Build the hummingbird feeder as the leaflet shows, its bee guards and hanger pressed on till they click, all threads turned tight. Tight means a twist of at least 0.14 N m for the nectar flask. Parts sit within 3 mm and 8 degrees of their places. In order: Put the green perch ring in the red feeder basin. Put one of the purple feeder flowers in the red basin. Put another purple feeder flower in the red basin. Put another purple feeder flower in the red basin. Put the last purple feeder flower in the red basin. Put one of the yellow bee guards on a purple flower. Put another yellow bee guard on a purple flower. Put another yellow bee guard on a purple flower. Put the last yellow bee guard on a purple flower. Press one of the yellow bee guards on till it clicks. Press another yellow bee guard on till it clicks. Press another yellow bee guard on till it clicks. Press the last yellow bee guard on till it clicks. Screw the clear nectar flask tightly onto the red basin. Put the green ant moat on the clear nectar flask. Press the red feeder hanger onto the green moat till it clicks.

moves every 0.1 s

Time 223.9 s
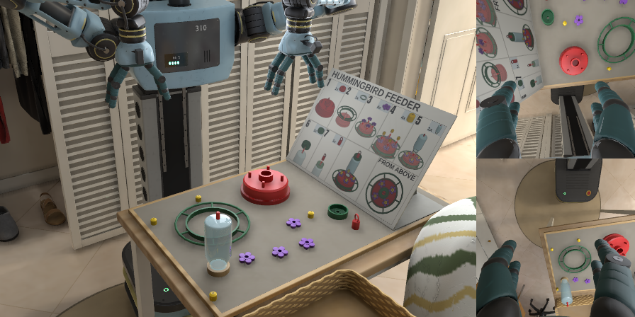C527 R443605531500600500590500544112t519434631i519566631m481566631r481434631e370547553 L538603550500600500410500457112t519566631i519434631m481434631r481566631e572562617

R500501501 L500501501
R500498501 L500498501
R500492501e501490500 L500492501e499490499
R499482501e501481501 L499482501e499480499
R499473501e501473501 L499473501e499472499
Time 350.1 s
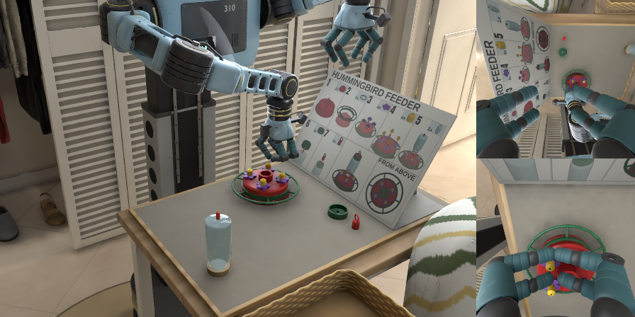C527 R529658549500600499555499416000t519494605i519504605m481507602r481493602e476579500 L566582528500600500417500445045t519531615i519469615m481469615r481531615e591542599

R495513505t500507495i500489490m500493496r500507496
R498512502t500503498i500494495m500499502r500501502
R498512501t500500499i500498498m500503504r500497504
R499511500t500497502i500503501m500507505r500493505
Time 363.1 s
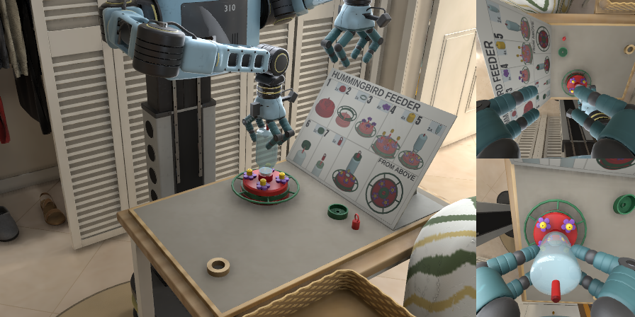C527 R522639537501600500561499421037t519473613i519526614m481527613r481473613e463567491 L566583528500600500417500445045t519531615i519469615m481469615r481531615e591542599

R498504500501575500500
R498504500501575500500
R498504500501575500500
R498503500501575500500
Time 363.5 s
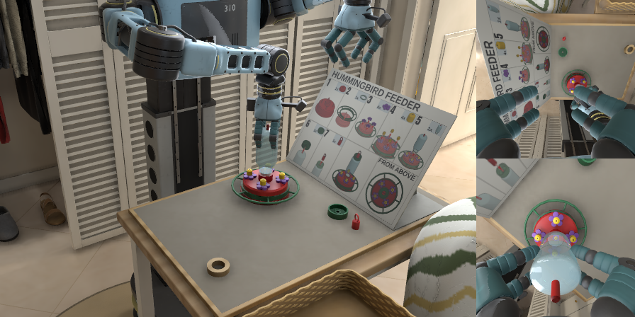C527 R522639537500600500476500403037t519473613i519526613m481527613r481473613e463569490 L566583528500600500417500445045t519531615i519469615m481469615r481531615e591542599

R498503501501575500500
R498504501501576500500
R498504501500576500500
R498504501500575500500
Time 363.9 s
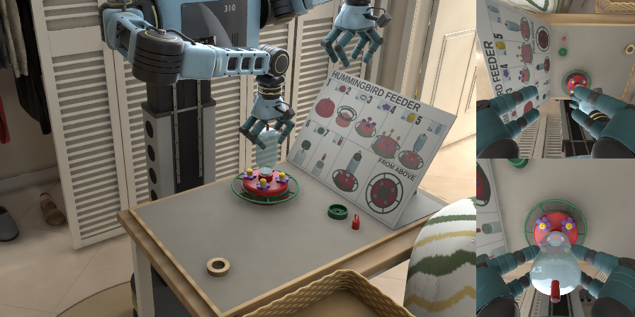C527 R521639537500600500413500451037t519473613i519526613m481527613r481473614e462571490 L566583528500600500417500445045t519531615i519469615m481469615r481531615e591542599

R498503501500575500500
R498503501500575500500
R498504501500575500500
R499504501500575500500
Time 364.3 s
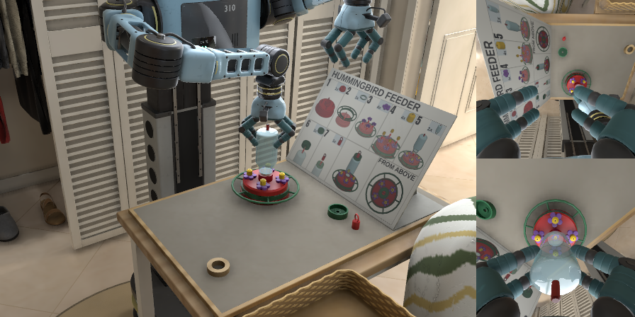C527 R521639537500600500404500529037t519473613i519526613m481527613r481473614e462572490 L566583528500600500417500445045t519531615i519469615m481469615r481531615e591542599

R499503501500575500500
R499504501500576500500
R499504501500576500500
R499504500500576500500
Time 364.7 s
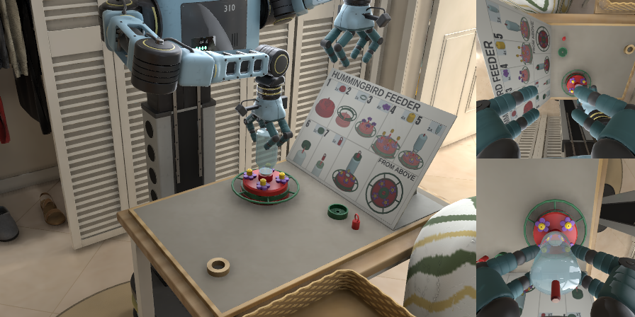C527 R521639537500600500456500590037t519473613i519526613m481527613r481473613e462575490 L566583528500600500417500445045t519531615i519469615m481469615r481531615e591542599

R499503500500575500500
R499504500500573500500
R499504500500564500500
R499504500500552500500
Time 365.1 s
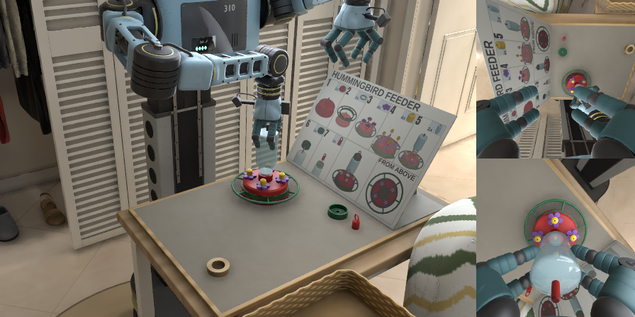C527 R521639537501600500529500596037t519473613i519526613m481527613r481473613e461577490 L566583528500600500417500445045t519531615i519469615m481469615r481531615e591542599

R499504500500534500500
hold
hold
hold
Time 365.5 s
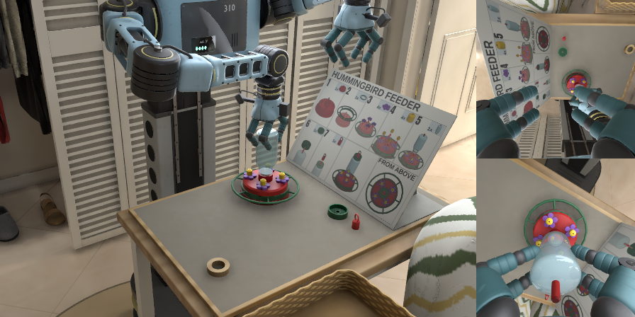C527 R521639537501600500549500587037t519473613i519526613m481527613r481473613e461578490 L566583528500600500417500445045t519531615i519469615m481469615r481531615e591542599

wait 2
R499502500t500510497i500483492m500482491r500517492
Rt500503499i500494498m500494498r500506498
Rt500499501i500502502m500502502r500498502
R499501500500499501500t500495503i500505504m500505504r500495504
R499501500500489501500t500493506i500507506m500507506r500493506
R499502500500476500500r500494505
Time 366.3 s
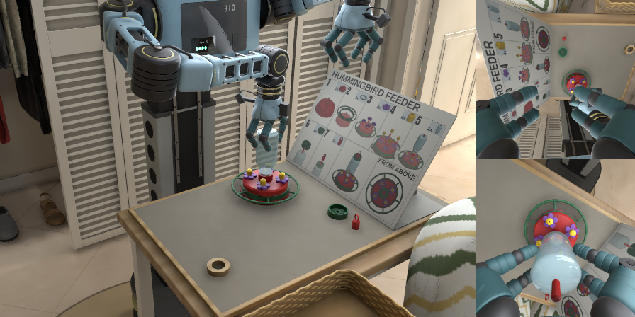C527 R521639537500600500547500588047t519468616i519531617m481532617r481468617e461578490 L566583528500600500417500445045t519531615i519469615m481469615r481531615e591542599

R499501500500457500500t500496504
R499500501500442500500t500497501i500503501m500502501r500498501
R499500501500432500500m500502500r500498500
R499501501500428499500i500502500
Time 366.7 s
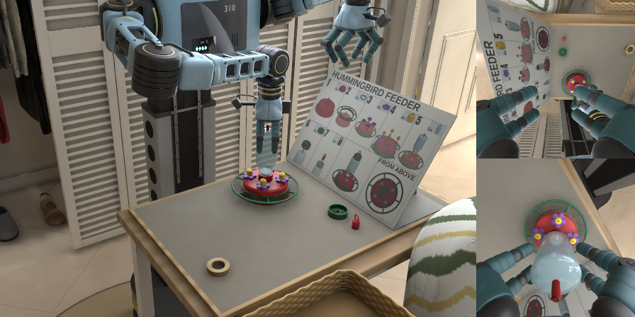C527 R521639537500600500495500600056t519464619i519536620m481535620r481464620e461577490 L566583528500600500417500445045t519531615i519469615m481469615r481531615e591542599

R499501500500426499500m500502500
R498501500499426500500
R498501500499426500500i500501500
R499501501499425500500
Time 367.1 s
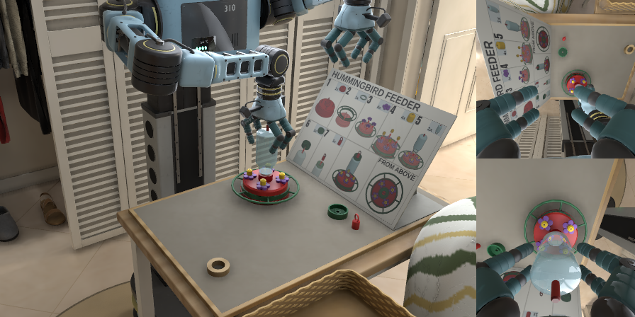C527 R521639537500600500425500566057t519463619i519537620m481537620r481463620e462575490 L566583528500600500417500445045t519531615i519469615m481469615r481531615e591542599

R499501501500425500500
R499501500500425500500
R499501500500426500500
R499501500500426500500
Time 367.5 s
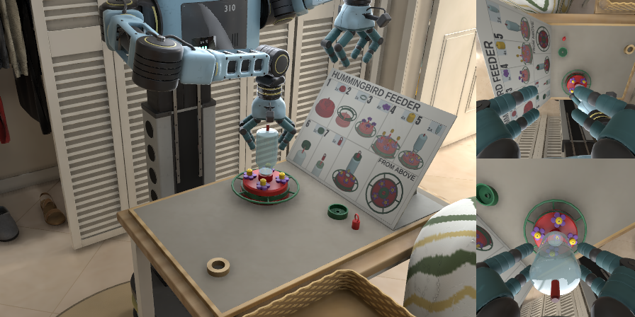C527 R521639537500600500400500490057t519463619i519537620m481537620r481463620e462573490 L566583528500600500417500445045t519531615i519469615m481469615r481531615e591542599

R499501500500425500500
R499500500500425500500
R499500500500425499500e499490499
R499501501500425499500
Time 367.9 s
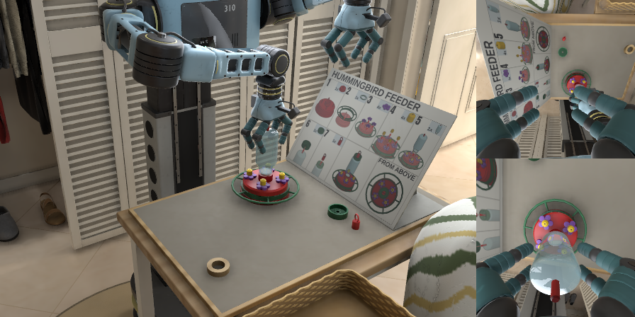C527 R521639537500600500431500428057t519463619i519537620m481537620r481463620e462572490 L566583528500600500417500445045t519531615i519469615m481469615r481531615e591542599

R499501501500425500500
R499501501500425500500
R499501500500426500500
R499501500500426500500
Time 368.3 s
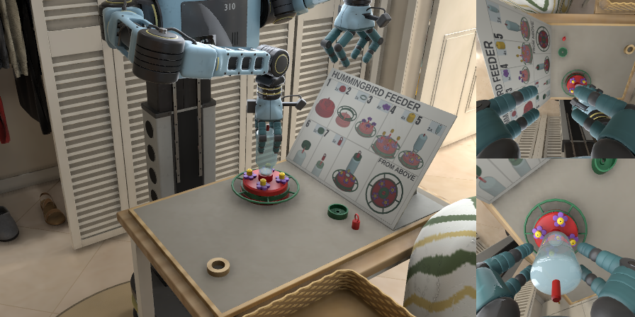C527 R521639537500600500515500401057t519463619i519537620m481537620r481463620e463570491 L566583528500600500417500445045t519531615i519469615m481469615r481531615e591541599

R498501500500426500500
R498501500500425500500
R499501501500425500500
R499501501500425500500
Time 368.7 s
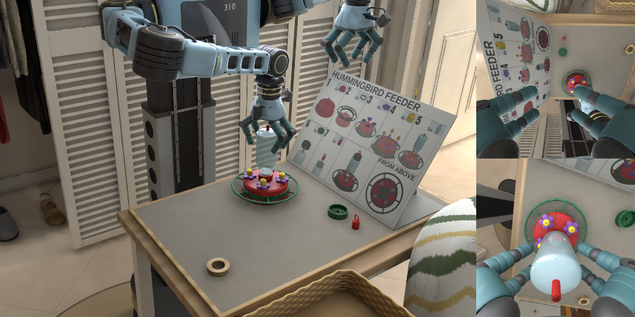C527 R521639537500600500582500443057t519463619i519537620m481537620r481463620e463569491 L566583528500600500417500445045t519531615i519469615m481469615r481531615e591541599

R499501501500425500500
R499500500500427500500
R499500500500436500500
R499500500500449500500
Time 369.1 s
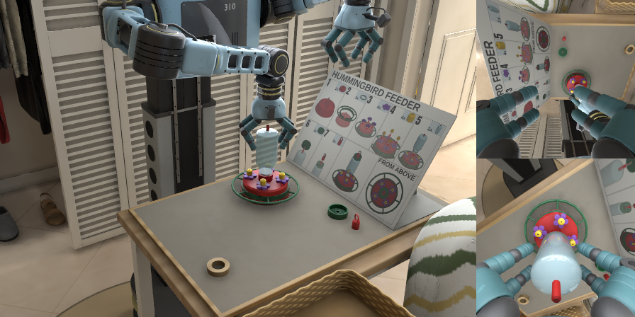C527 R521639537500600500598500518057t519463619i519537620m481537620r481463620e463568491 L566583528500600500417500445045t519531615i519469615m481469615r481531615e591541599

R499501500500467500500
hold
hold
hold
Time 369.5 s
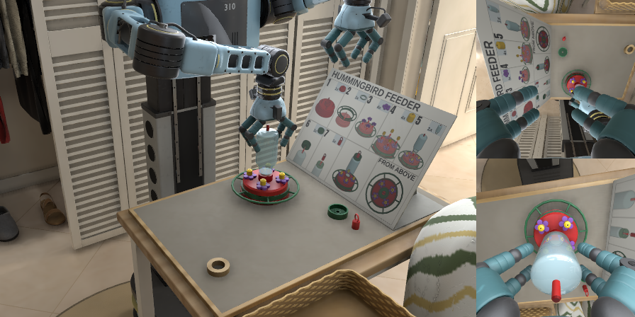C527 R521639537500600500589500545057t519463619i519537620m481537620r481463620e463568491 L566583528500600500417500445045t519531615i519469615m481469615r481531615e591541599

hold
hold
Rt500507494i500492493m500491493r500508493
Rt500512490i500488490m500488490r500512490
R499502501499500499500t500511491m500489491
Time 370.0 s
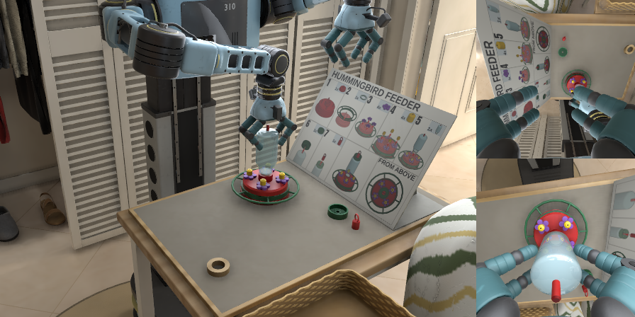C527 R521639537500600500589500545044t519470614i519531615m481530615r481469615e463568491 L566583528500600500417500445045t519531615i519469615m481469615r481531615e591541599

R499503501t500509495i500491494m500491494r500509494
R499503501500502499500t500502501i500496500m500496500r500504500
R499504501500511500500t500508498i500486495m500486495r500513496
R499505501500525500500t500514494i500478489m500478489r500522490
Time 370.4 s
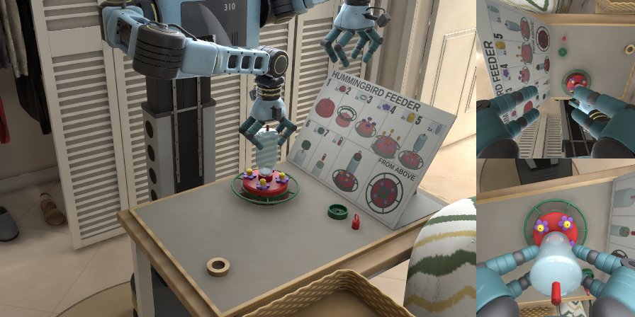C527 R521640537501600500592500540038t519473612i519527613m481527613r481473613e463568491 L566582528500600500417500445045t519531615i519469615m481469615r481531615e591541599

R500506501500543500500t500515492i500476487m500476487r500523487
R499505501500558500500
R499505501500568500500
R499504501501573500500
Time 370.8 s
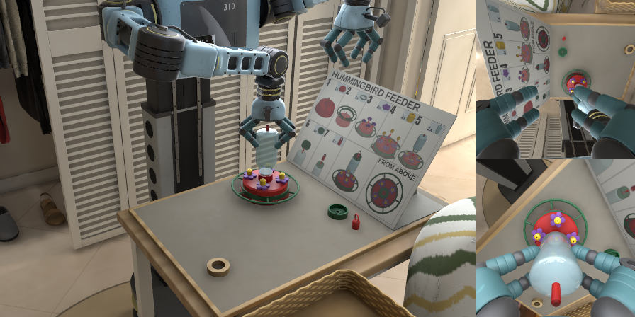C527 R521640537500600499600499491036t519474611i519527613m481527613r481473612e463569491 L566583528500600500417500445045t519531615i519469615m481469615r481531615e591541599

R499504501501575500500
R499504501501575500500
R499504501500575500500
R499504501500576500500
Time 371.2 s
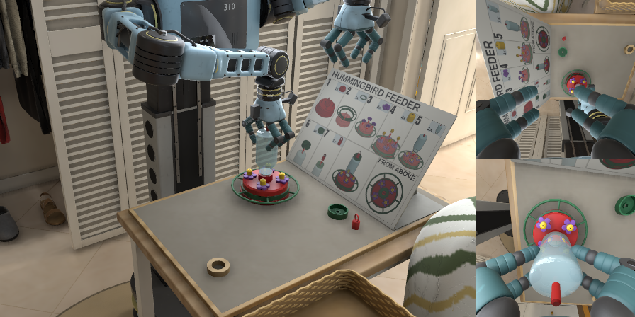C527 R521640537500600500554499416036t519474611i519527613m481527613r481473612e463571491 L566583528500600500417500445045t519531615i519469615m481469615r481531615e591541599

R499504501500576500500
R499505501501576499500
R499505501501576499500
R499504501500575499500
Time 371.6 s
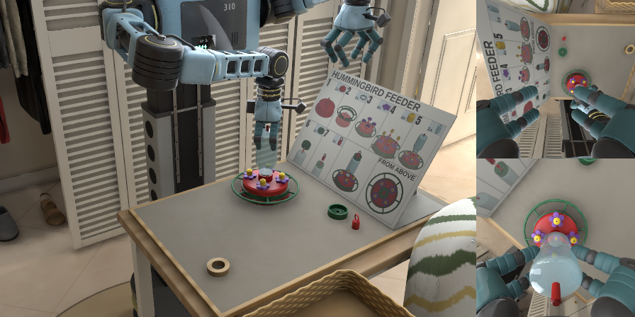C527 R521640537501600500476500403036t519474611i519527613m481527613r481473612e462573490 L566583528500600500417500445045t519531615i519469615m481469615r481531615e591541599

R499504501500575500500
R499504501501575500500
R499505501501576499500
R499504501501576499500
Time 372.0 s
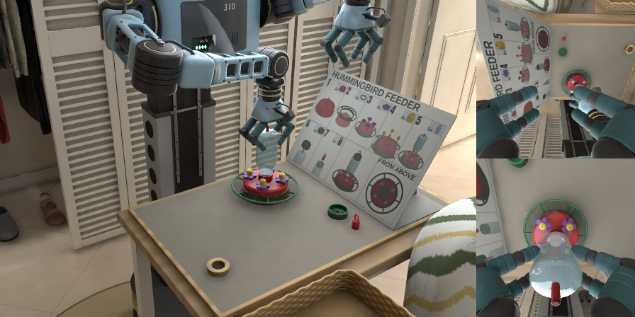C527 R521640537500600500413500451036t519474611i519527613m481527613r481473612e462576491 L566583528500600500417500445045t519531615i519469615m481469615r481531615e591541599

R499504501500576500500
R499504501500576500500
R499505501500576500500
R499504501500576499500
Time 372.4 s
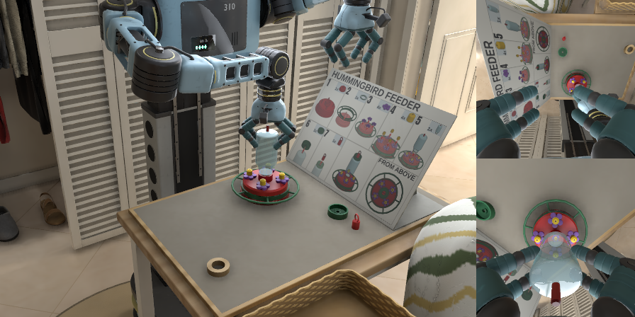C527 R521640537500600500405500530036t519474611i519527613m481527613r481473612e461579491 L566583528500600500417500445045t519531615i519469615m481469615r481531615e591541599

R499504501500575499500
R499504501500575499500
R499505501500575500500
R499505501500576500500
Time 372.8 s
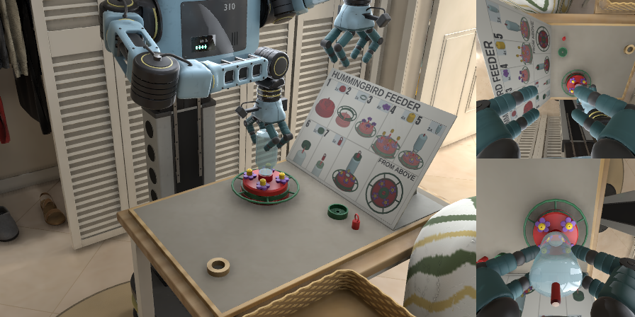C527 R521640537500600500447500585036t519474611i519527613m481527613r481473612e460582491 L566583528500600500417500445045t519531615i519469615m481469615r481531615e591541599

R499504501500576500500
R499504501500574500500
R499505501500565500500
R499505501500552500500
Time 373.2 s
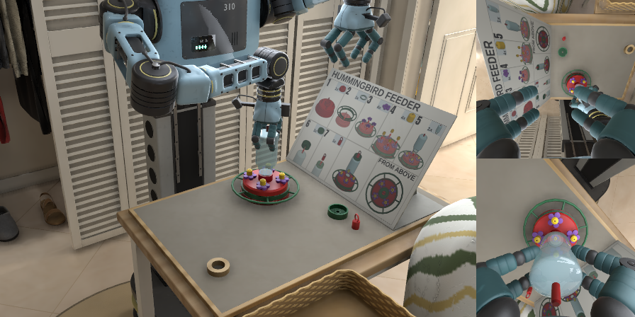C527 R521641537501600500530500595036t519474611i519527613m481527613r481473612e459586492 L566583528500600500417500445045t519531615i519469615m481469615r481531615e591541599

R499504501500534500500
hold
hold
hold
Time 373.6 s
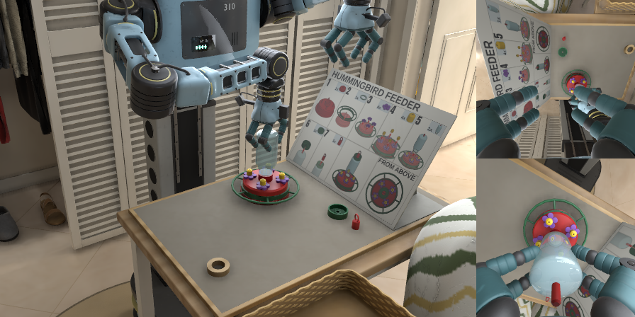C527 R521641537501600500550500587036t519474611i519527613m481527613r481473612e459588492 L566583528500600500417500445045t519531615i519469615m481469615r481531615e591541599

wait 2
R499501501t500510495i500483491m500482491r500517492
Rt500504499i500494498m500494498r500506498
Rt500499501i500501501m500501501r500499501
R499500501500498500500t500498502i500505504m500505504r500496503
R499500501500489500500t500495505i500507507m500507507r500493506
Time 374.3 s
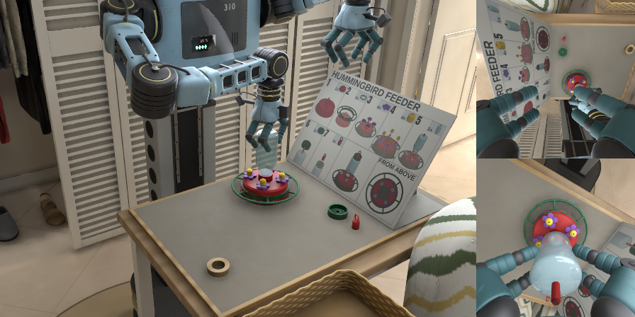C527 R521640537501600500550500587041t519472613i519529614m481529614r481471614e459588492 L566583528500600500417500445045t519531615i519469615m481469615r481531615e591541599

R499501501499476500500t500489508i500511509m500511509r500490508
R500501500499458500500t500489508i500507504m500507504
R499501500499442500500t500495503i500503501m500503501r500497502
R499500500500432500500
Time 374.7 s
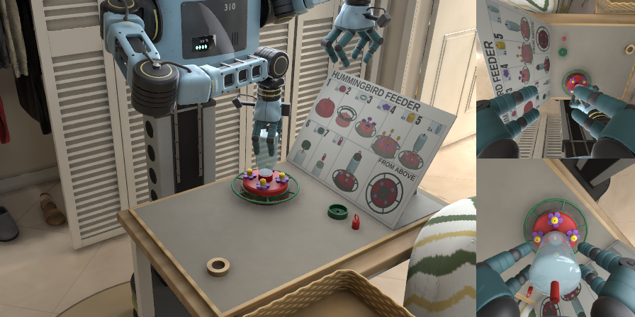C527 R522640537501600499515500599061t519461621i519538621m481538621r481462621e460586492 L566583528500600500417500445045t519531615i519469615m481469615r481531615e591541599

R499500501500428500500t500502499m500499499r500501499
R499501501500427500500t500501499i500500499m500500499
R499501500499426500500
R499501500499426500500
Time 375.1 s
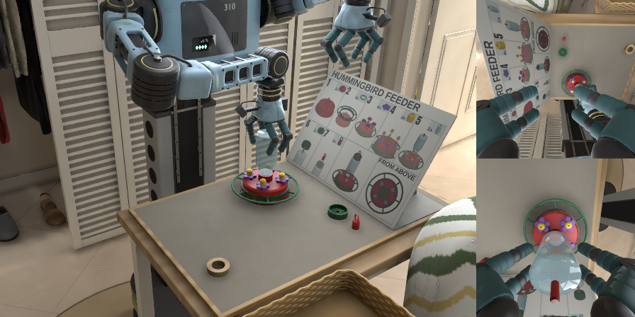C527 R522640537501600500441500581058t519463620i519537620m481537620r481463620e460583491 L566583528500600500417500445045t519531615i519469615m481469615r481531615e591541599

R499501500499426500500
R499501500499426500500
R499501501500426500500
R498501501500425501500
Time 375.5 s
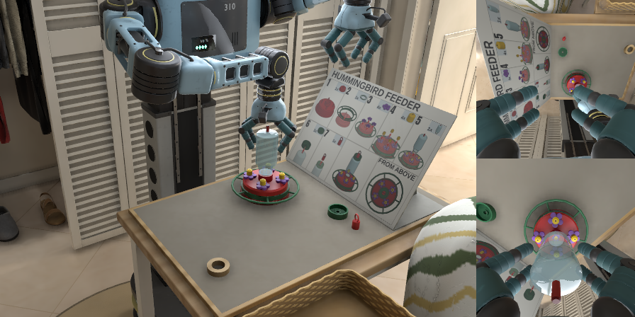C527 R522640537501600500401501513058t519463619i519537620m481538620r481463620e461579491 L566583528500600500417500445045t519531615i519469615m481469615r481531615e591541599

R499500500500425500500
R499500500500426500500
R499501500499426500500
R498501500499426500500
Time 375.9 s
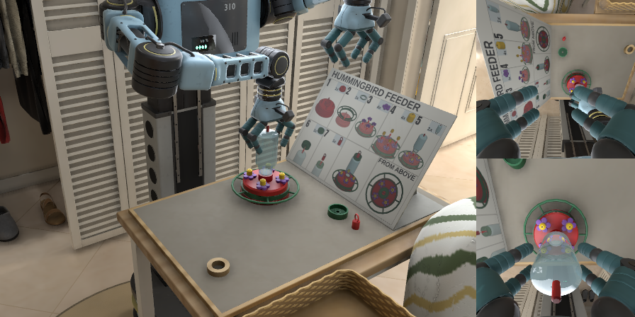C527 R522640537500600500422500437058t519463619i519537619m481538620r481463620e462577491 L566583528500600500417500445045t519531615i519469615m481469615r481531615e591541599

R499501501500426500500
R499501500500426500500
R499501500500426500500
R499501500500425500500
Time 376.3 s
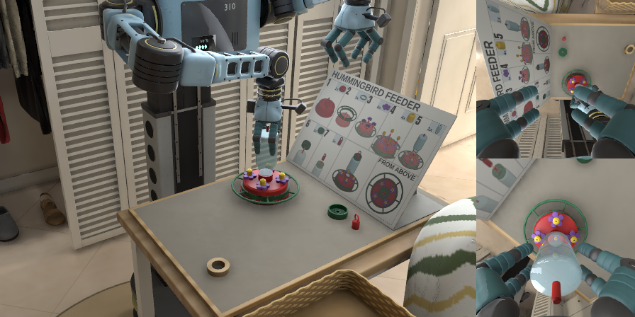C527 R522640537500600500492500400058t519463619i519537619m481538620r481463620e462574491 L566583528500600500417500445045t519531615i519469615m481469615r481531615e591541599

R499500501500425500500
R499500500500426500500
R499501500500426500500
R499501500500426500500
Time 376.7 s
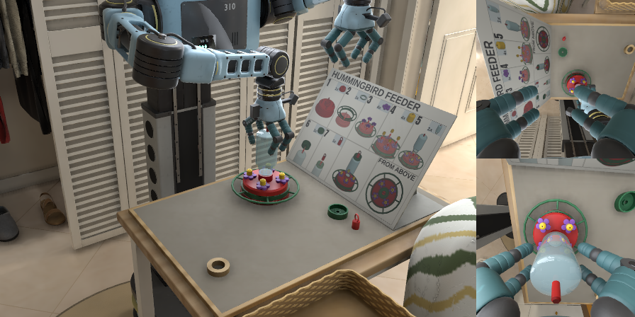C527 R522640537500600500567500426058t519463619i519537619m481538620r481463620e462572490 L566583528500600500417500445045t519531615i519469615m481469615r481531615e591541599

R499501500499426500500
R499501501499426500500
R499501501499427500500
R499501501500436500500
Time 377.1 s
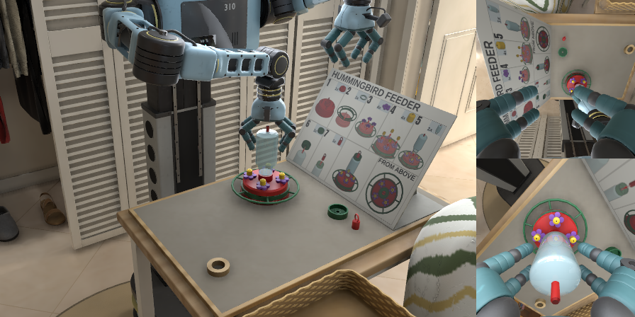C527 R522640537501600499599499487058t519463619i519537619m481538620r481463620e463571491 L566583528500600500417500445045t519531615i519469615m481469615r481531615e591541599

R499501500500449500500
R499501500500467500500
hold
hold
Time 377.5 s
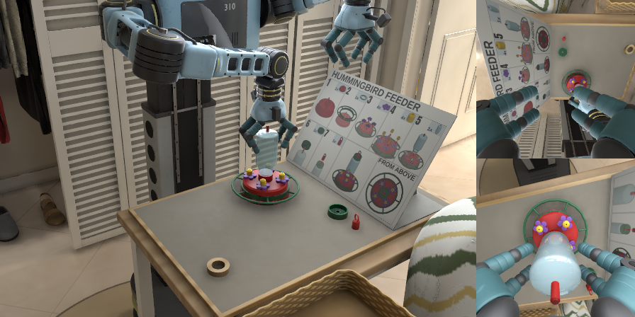C527 R522640537501600500591499541058t519463619i519537619m481538620r481463620e463570491 L566583528500600500417500445045t519531615i519469615m481469615r481531615e591541599

hold
hold
hold
Rt500508494i500491493m500491493r500509493
R498501500500500501500t500512490i500488490m500488490r500512490
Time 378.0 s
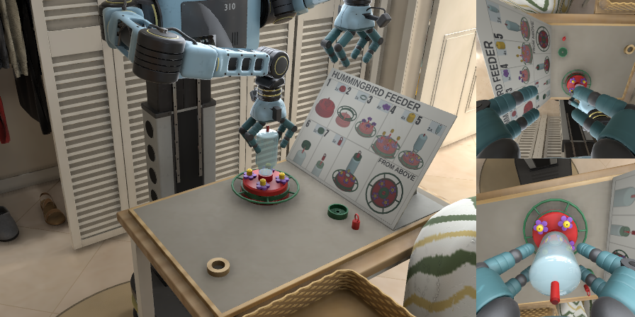C527 R522640537501600500591500542055t519465618i519536618m481536618r481465619e463570491 L566583528500600500417500445045t519531615i519469615m481469615r481531615e591541599

Rt500511491i500489491m500489491
R498502501t500506496i500491494m500491494r500505496
R499502501500502500500t500502501i500496500m500496500r500504500
R499503501500512500500t500508498i500487496m500487496r500514496
